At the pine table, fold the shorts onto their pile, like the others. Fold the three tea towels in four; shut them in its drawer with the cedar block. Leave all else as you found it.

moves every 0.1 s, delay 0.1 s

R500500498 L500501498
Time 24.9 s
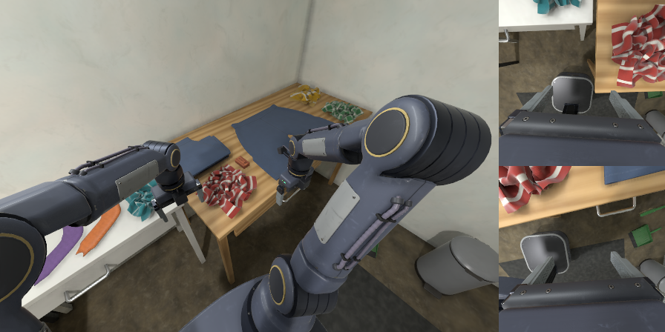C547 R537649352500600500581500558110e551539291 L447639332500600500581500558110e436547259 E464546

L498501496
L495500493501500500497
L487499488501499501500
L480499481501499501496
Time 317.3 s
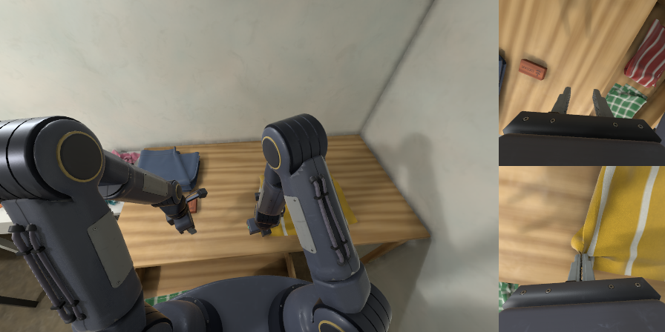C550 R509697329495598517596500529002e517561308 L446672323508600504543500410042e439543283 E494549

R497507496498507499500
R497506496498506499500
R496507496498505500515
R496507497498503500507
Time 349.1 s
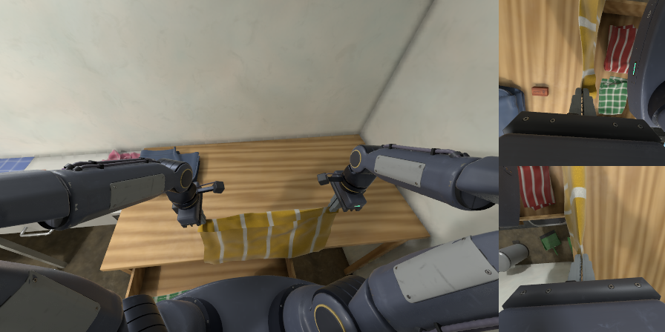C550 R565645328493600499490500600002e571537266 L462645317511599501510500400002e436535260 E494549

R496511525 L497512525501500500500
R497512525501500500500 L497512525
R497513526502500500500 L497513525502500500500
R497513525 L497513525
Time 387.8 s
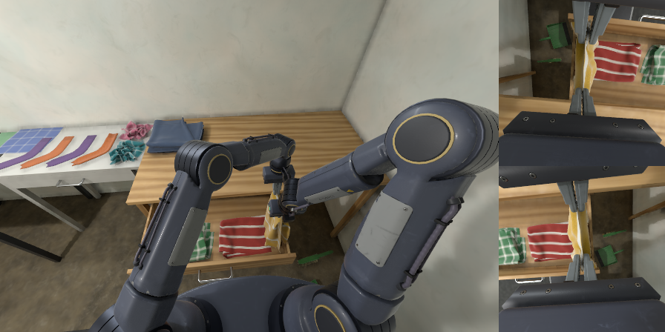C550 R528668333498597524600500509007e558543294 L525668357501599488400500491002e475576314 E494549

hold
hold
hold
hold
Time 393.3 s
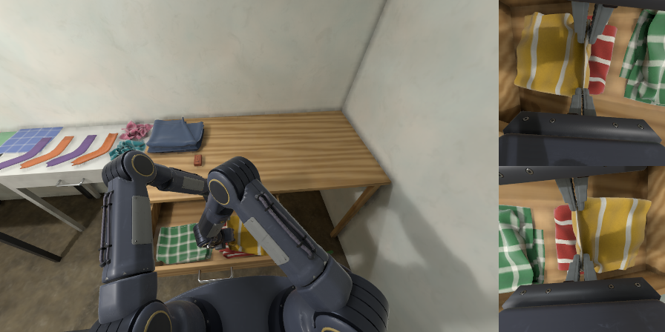C550 R475716328525593527596472509006e489590311 L472716352529595490405528491002e422598325 E494549

R490511498500500499500 L489511498
R492509498500500499500 L491509499500499498500
R494507499500500499500 L495507499500500499500
R496504499 L497504499
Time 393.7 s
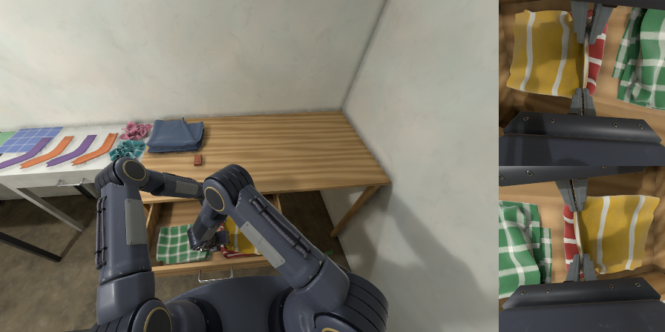C550 R471720328527592527595470509006e487595311 L469720352531595491405530491002e417602324 E494549

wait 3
R501501500
hold
R502501500
R502501500 L502501500
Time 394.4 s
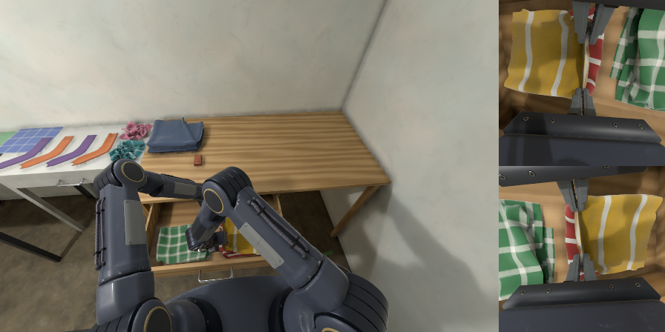C550 R470721328527592527595469509007e486596311 L468721352531594491405531491002e416603324 E494549

R502501500
hold
hold
R500502499 L500501499
L499502499
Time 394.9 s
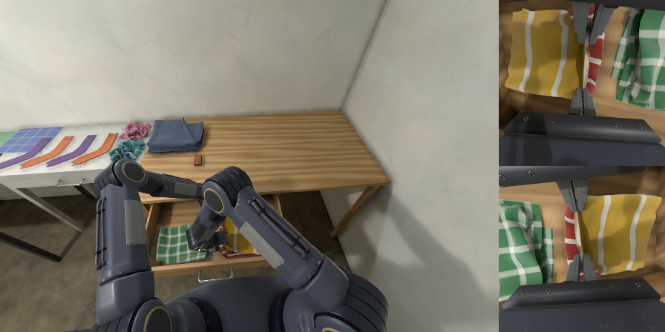C550 R470721328527592527595469509007e486596311 L468721352531594491405531491002e416603324 E494549

R499503499 L498503499
R497503499500500500505 L497503499500500500514
R497503499 L497502499500500500506
R497501499500500500508 L497501499500500500512
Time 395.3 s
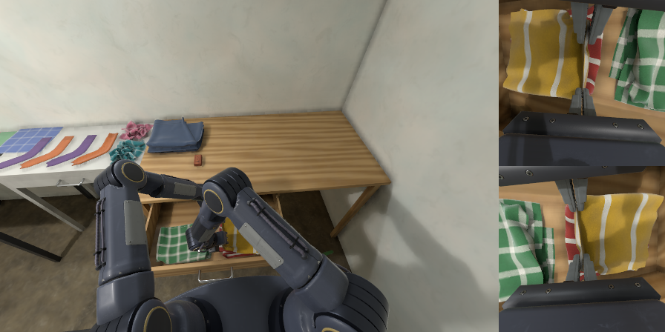C550 R469722328527592527595469509007e486597311 L467722352531594490405531492002e415604324 E494549

R498501499 L498500499e494502498
R497501499500500500507 L498500499500500500516
R497501499 L498501498
R497500499 L497501499500500500507
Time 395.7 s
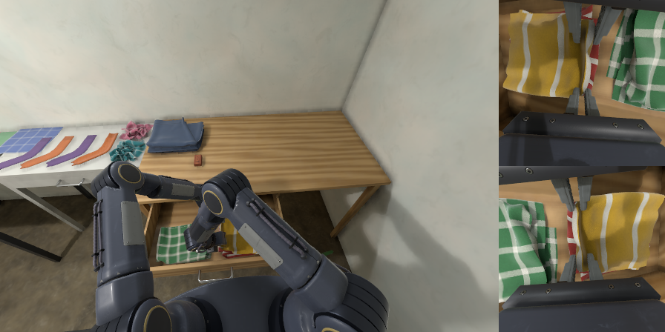C550 R468722328528592527595469509022e485598311 L465722352532594490405531491022e414605323 E494549

R495500499 L494500499
R492500498500500500504 L492500499
R490501498 L490500498
R490501498e495502495 L490501498500500500504
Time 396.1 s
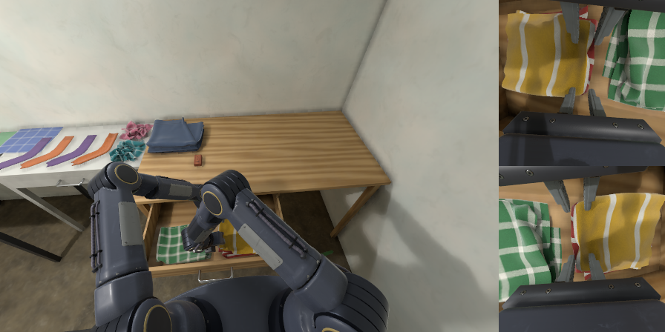C550 R465722327528592527595469509026e485599311 L463722351532594490405531491024e411605322 E494549

R491500499e495502495 L490500498e489501495
R490500499501500500505e497502497 L490500498500500500503e489501494
R489499498500500501500e499503499 L489499498e489500495
R488497498 L489497498500500501500e490497494
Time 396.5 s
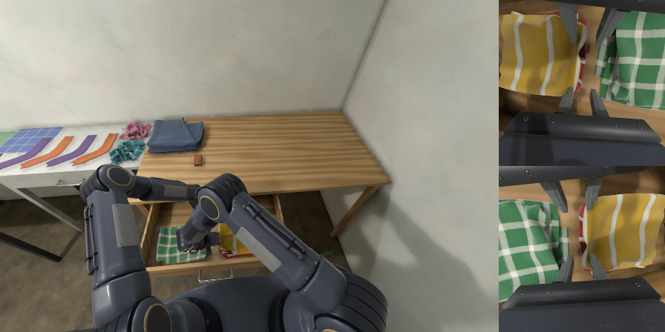C550 R461722327528592527595469509031e483601309 L458721351532594490405531491031e407605320 E494549

R489489498500500501500 L490489498500500502500e491490493
R491481498500500502500 L491481498500500502500e494482493
R495475499 L494475499500500502500e497477493
R497475499500500502500 L496475499
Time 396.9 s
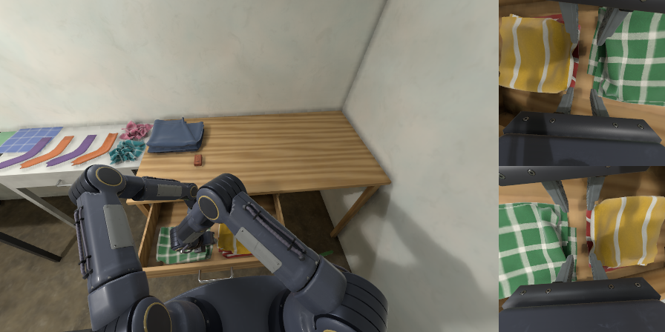C550 R456716327526593527595471509031e484596308 L454716351530595491405529491031e404599317 E494549

R499480499 L499479499500500501500
R500485499500500501500 L500486499500500501500
R501492499 L501492499
hold
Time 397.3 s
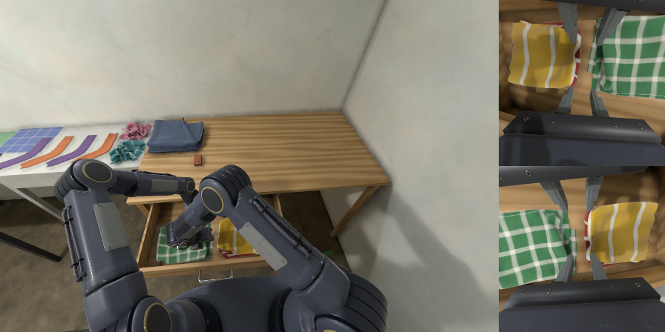C550 R455708327524593526596472509031e486590309 L453708350528595491404528491031e404593316 E494549

hold
hold
R502498500500500500503 L501498500500500501503
R503494499500500501505 L500493500501499501504
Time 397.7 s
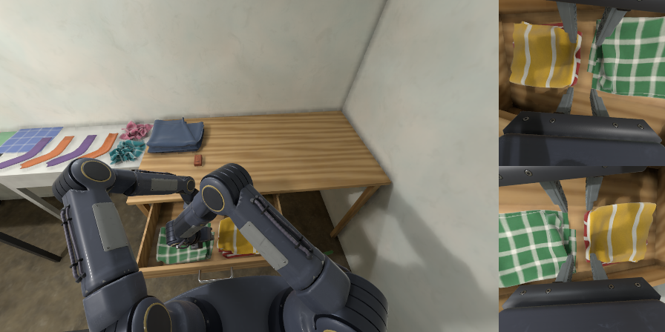C550 R455708327525593526596472509031e487590309 L453707350528595490404527491031e404593315 E494549

R506486499500500503500 L499486500503499502500
R509480498500500504507 L497480500504499504507
R512475498500500504500 L497475501505499505500
R515473498500500504503 L496473502505499505500
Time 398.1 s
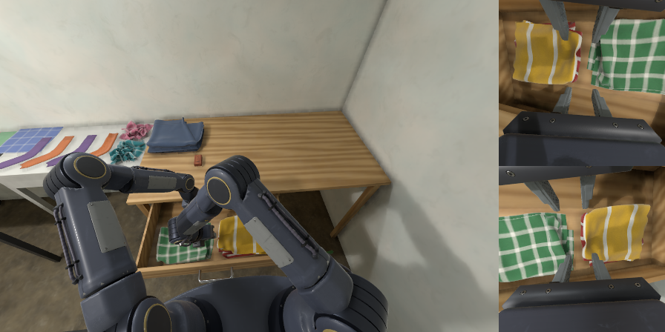C550 R459700326520594526597477509038e492581309 L452700351524597496403523491038e406584313 E494549

R517473499499500505500e524468499 L495473503506499506500
R520474500499500506500e527469499 L494474504507499507507
R527476502500500506500 L493476507509498507500
R535478503501500505504 L492478511510498506503
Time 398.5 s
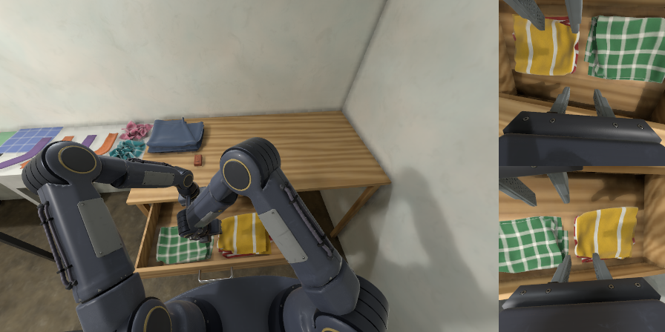C550 R467689327512596526598485509041e503568309 L449689353515599506402516491045e410572308 E494549

R540480505501500504500 L491481517510499506500
R542483505501500504500 L490484522510500506504
R544486506501500504500 L490486526510499505500
R545487506501500504500e537477494 L490487529510499505503
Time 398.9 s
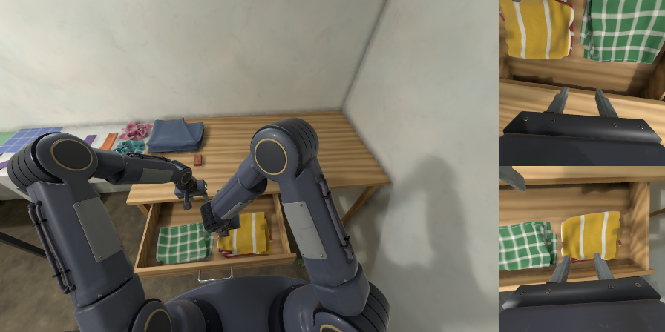C550 R481682328507596527599490509045e513560308 L445682360508598519401510492052e414566305 E494549

R545489506501500504500e536480492 L490489531509499505500
R545491506501500504504e535482492 L490491532509499505503
R547492507501500504500e537485493 L490493534509499505500
R547493507501500504505e536486493 L491494534510500505503
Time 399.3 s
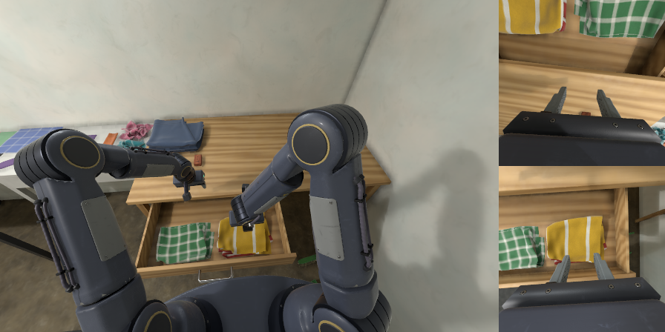C550 R501677332500596529599497510045e531550304 L440677375501595532400504491058e418565307 E494549

R545495506501500503500e534490492 L491497532509500504500
R543497505501500502500e531492492 L491498531509499503500
R542498505 L492501530508499502500
R541498505501501500500 L493502530507500502505
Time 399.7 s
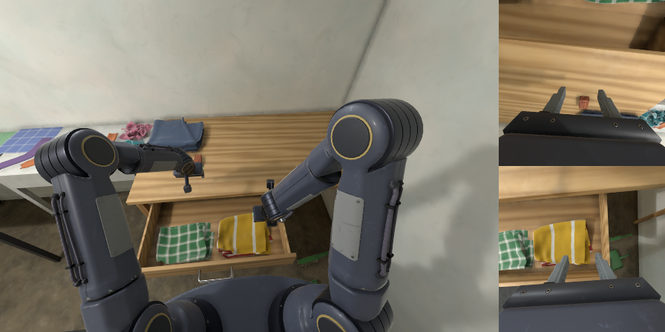C550 R519675334497595530600500510050e544546301 L436676389496590544400500491061e422568311 E494549

R539498505502501500500 L493504529506500501500
R539499505502500500503 L492505531507500501500
R539499505 L493507531507500501500
R539499505501500500504 L494508532507500501504
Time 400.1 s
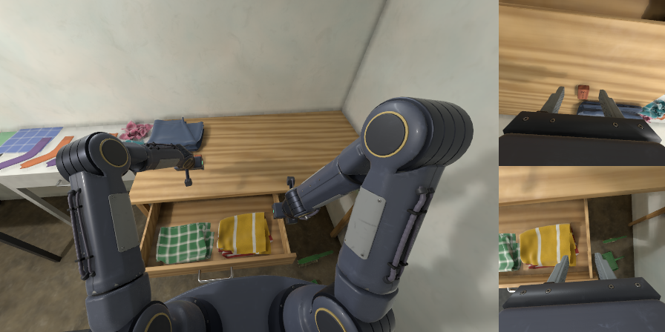C550 R535673337497595531600500510050e555545298 L433678402495586551400500491066e423575316 E494549

R538500504502500500500 L493510532506500500500
R538501504502500500505 L492511532506500500500
R536501504 L493512531506500501500
R530501504 L495510526506500501500
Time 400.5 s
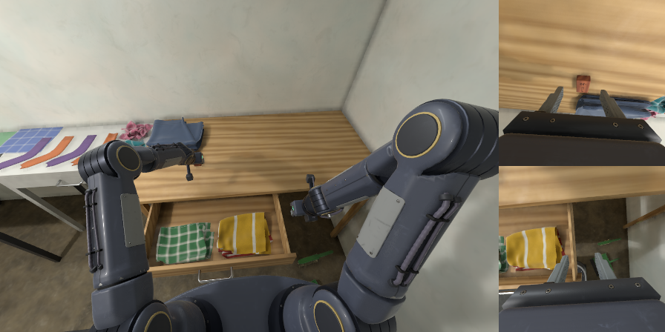C550 R551673339496594533600501510050e563544294 L431683415495581558400500491070e422586321 E494549

R521501502501501499500 L496508519
R513502500 L497505511503500500503
R506502499 L499502505
hold
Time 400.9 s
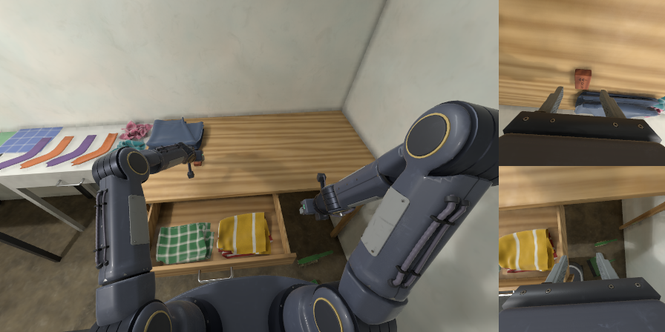C550 R557673340497594534600500509055e565544293 L429685421494579561400500491071e422591323 E494549

hold
hold
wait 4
R499502498
hold
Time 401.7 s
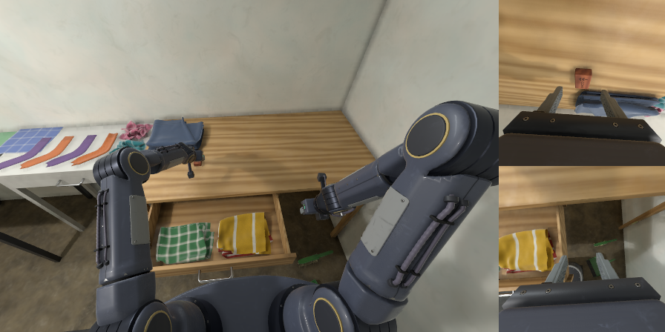C550 R557673340497594534600500509055e565545293 L429685421494579561400500491073e423592323 E494549

hold
R500502498
hold
hold
L500503501
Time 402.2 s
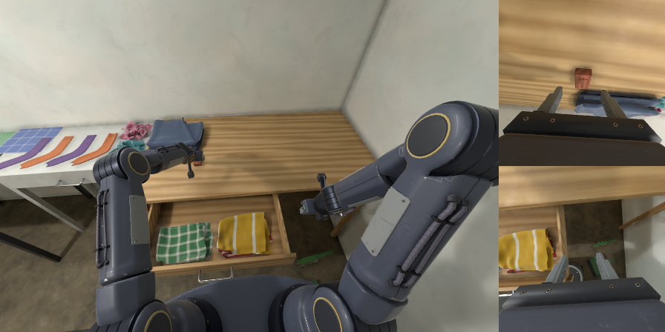C550 R557673340497594534600500509055e566545293 L429685421494579561400500491073e423592323 E494549

L499506504500500500497
L498511508
L497514512
L498517515
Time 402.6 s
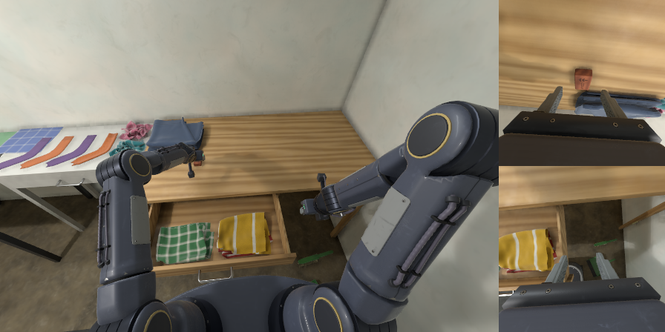C550 R557673340497594534600500509055e566545293 L429688424494579561400500491073e422598325 E494549

L498517515500500500494
L498517513
L498514510
L499512508
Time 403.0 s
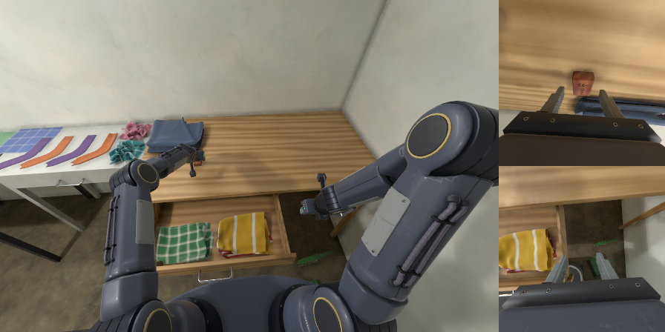C550 R557673340497594534600500509055e566545293 L428695430494579561400500491066e423611327 E494549

L499510507501500500497
L499507504
L500505502
hold
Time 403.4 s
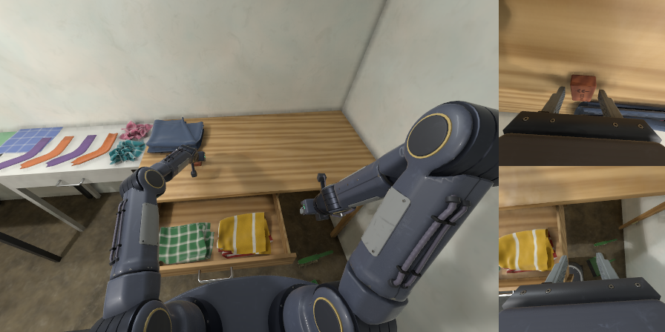C550 R557673340497594534600500509055e566545293 L428698433494579561400500491063e424616328 E494549

hold
hold
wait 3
L499500499
hold
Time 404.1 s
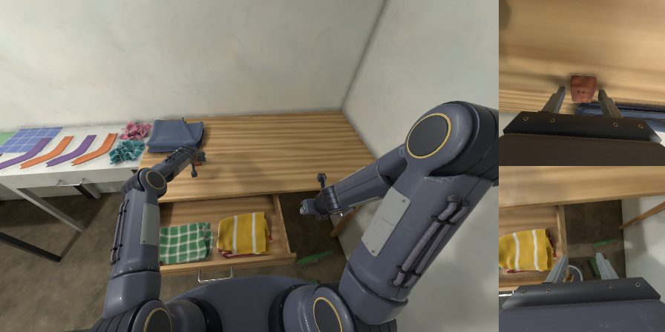C550 R557673340497594534600500509055e566545293 L428699433494579561400500491063e424617328 E494549

hold
L500500498
hold
hold
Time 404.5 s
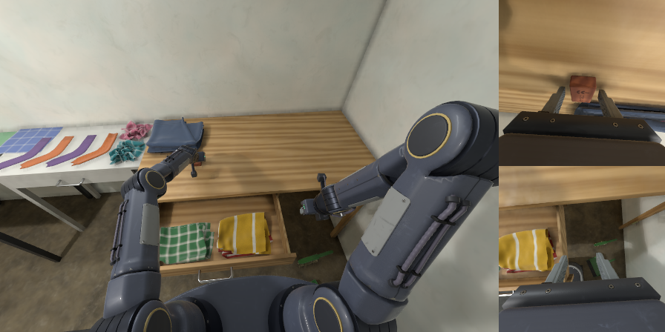C550 R557673340497594534600500509055e566545293 L428699433494579561400500491063e424616328 E494549

L500500499500500500460
L500500499500500500460
L500500499500500500460
hold
L500500499500500500467
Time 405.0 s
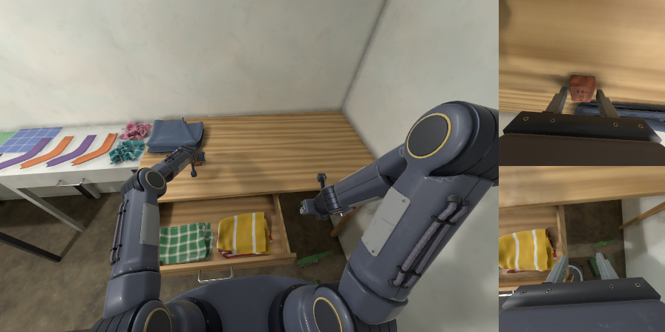C550 R557673340497594534600500509055e566545293 L428699433494579561400500491041e424617328 E494549

hold
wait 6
L500498497
L500495495
L501488492
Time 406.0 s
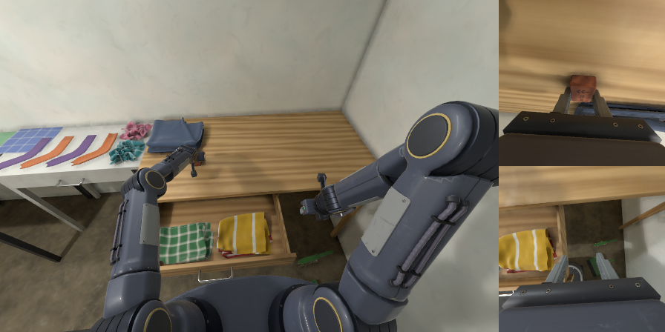C550 R557673340497594534600500509055e566545293 L427698433494579561400500491039e423615327 E494549

L501483488
R500502498 L501480484
L501481478
L502487468
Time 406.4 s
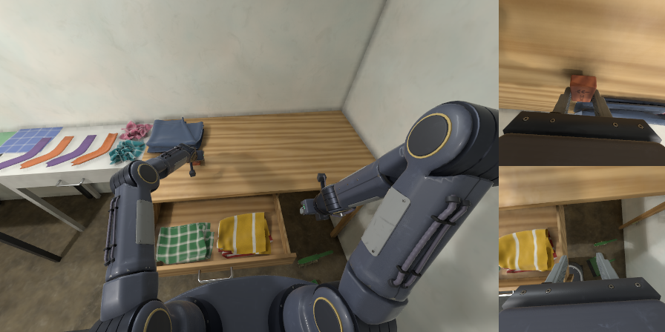C550 R557673340497594534600500509055e566545293 L428692429494579561400500491039e422606326 E494549

L502495458
L501500451
L501501450
L501501449e561468495
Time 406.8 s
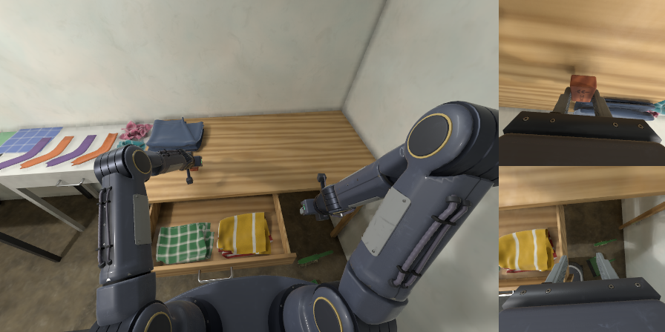C550 R557673340497594534600500509055e566545293 L428689411495579562400500491039e432583322 E494549

L501500449e562478494
L499500452e551486493
L500501451
L500501451
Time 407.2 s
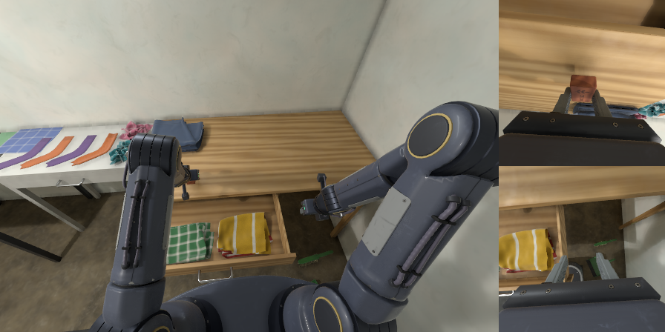C550 R557673340497594534600500509055e566545294 L428688394495579561400500491039e451577320 E494549

L500502453
L500504456
L500507461
L500512465
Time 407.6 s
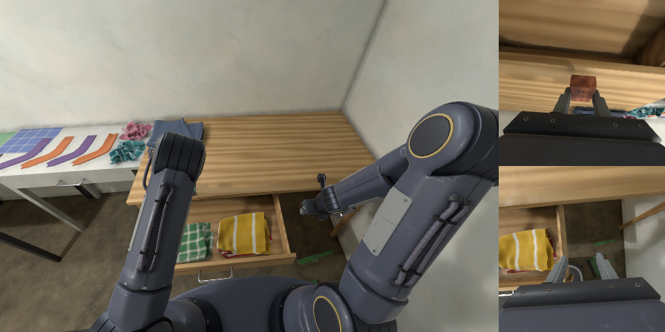C550 R557673340497594534600500509055e567545294 L428689372494579561400500491039e465576317 E494549

L500516468
L501523475
L500528484
L500532493
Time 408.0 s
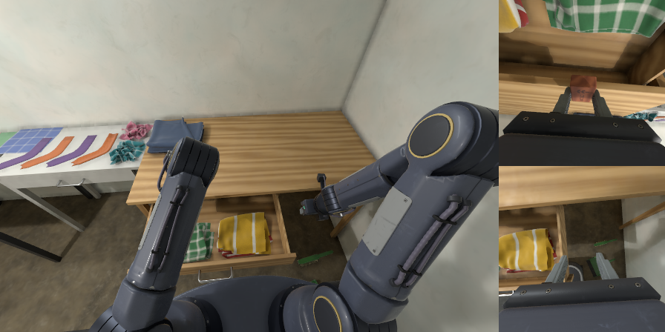C550 R557673340497594534600500509055e566545294 L428697361494579561400500491039e470585320 E494549

L500532497
L500532499
L499531499
L499530500
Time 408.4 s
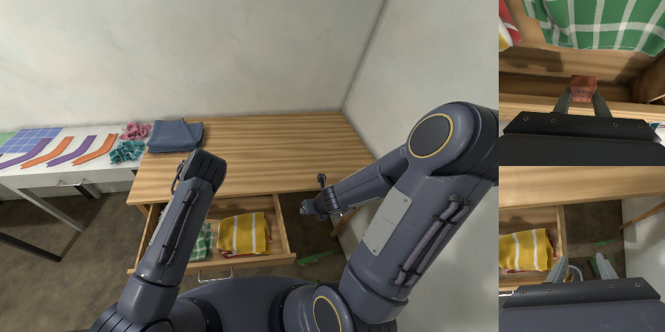C550 R557673340497594534600500509055e567545294 L428709360494579561400500491039e471598324 E494549

L500527502
L500524505e495519505
L499522507e494517504
L498519508
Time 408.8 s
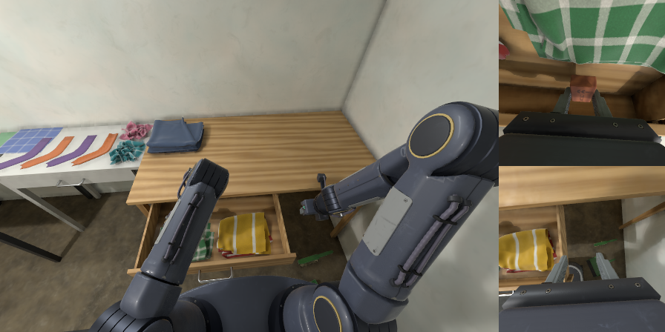C550 R557673340497594534600500509055e566545294 L428720362494579561400500491039e470607326 E494549

L499517508
L499511506
L499507504
L499504501
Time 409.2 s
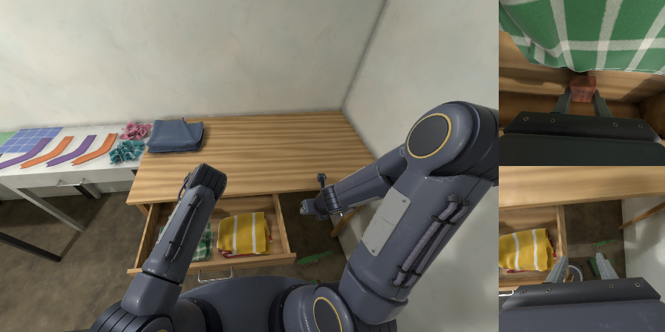C550 R557673340497594534600500509055e566545294 L427726365494579561400500491039e469612327 E494549

L500502500
hold
hold
L500501499
L500502500
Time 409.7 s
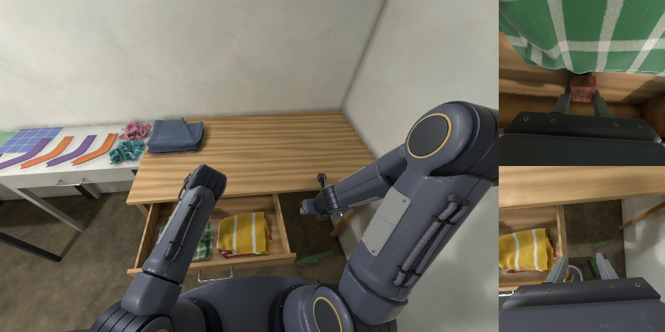C550 R557673340497594534600500509055e566545294 L427726365494579561400500491039e469612327 E494549

L500503500
L499504500
L499505500
L500505501
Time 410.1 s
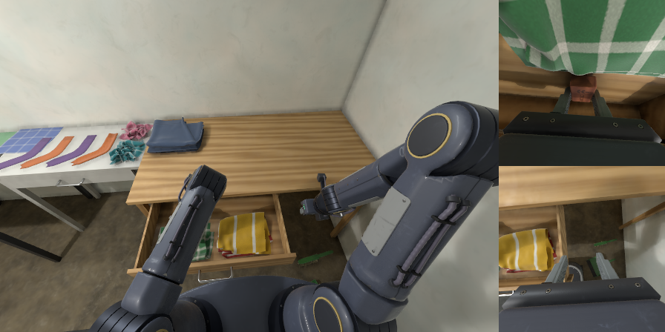C550 R557673340497594534600500509055e566545294 L427728366494579561400500491039e468613327 E494549

L500504500
L500503500
hold
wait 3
L500503499500500500509
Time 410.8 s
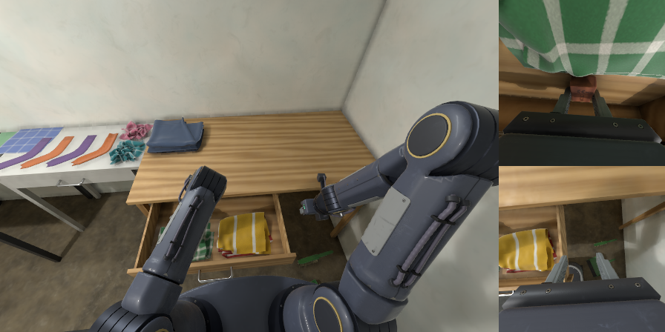C549 R557673340497594534600500509055e566545294 L427728366494579561400500491039e468614328 E494549

L500502499
L500502499500500500514
L500501499500500500510
L499499500500500500511
L499497500
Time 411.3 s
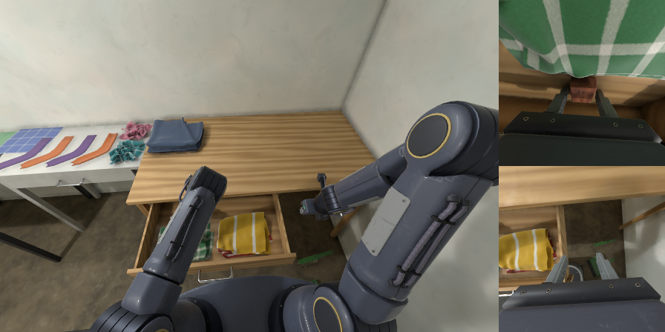C550 R557673340497594534600500509055e566545294 L427728366494579561400500491049e469614327 E494549

L500495498
L501488493
L501480489
L501476484
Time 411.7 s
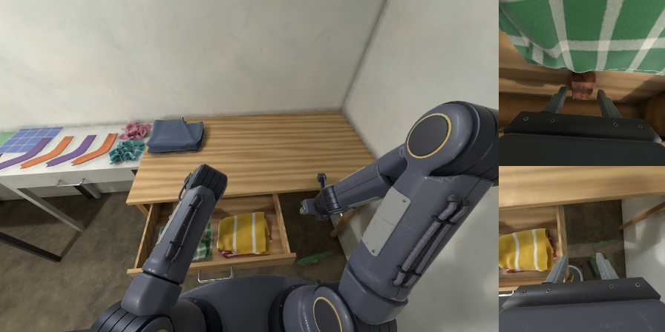C550 R557673340497594534600500509055e566545294 L428723364494579561400500491059e470609327 E494549

L502477481
L502477481501497498500
L502477483501494495500
L503476485501491492497
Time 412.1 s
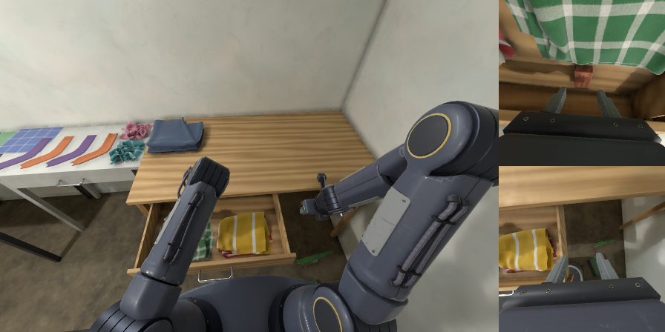C550 R557673340497594534600500509055e566545294 L428714357494579561401501488059e471603325 E494549

L506475488502488490500
L508475490502486488500
L510477492502486488500e488465491
L512479493502486488500e489467490
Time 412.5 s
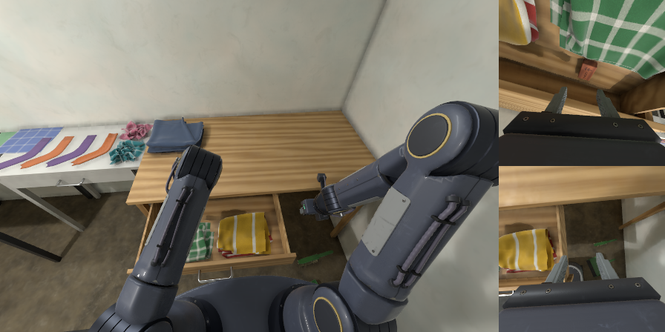C550 R557673340497594534600500509055e566545294 L432702353495578562407518469056e467586322 E494549

L513482494502486489497e493472489
L513484494502485489500
L514486493502485488500
L514490493502486488500
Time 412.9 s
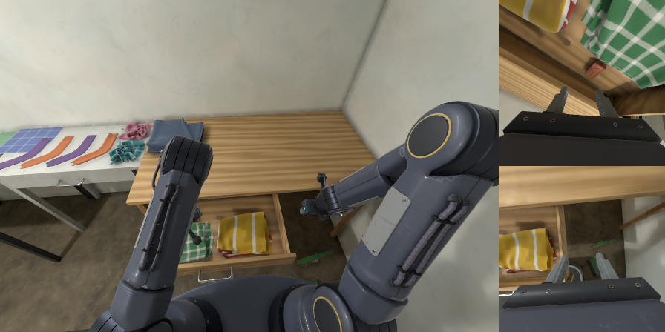C550 R557673340497594534600500509055e566545294 L437695350494577563419534452053e465577318 E494549

L514494493503486488500
L514497492504486488500
L514498492504487488497
L515499491505487487500
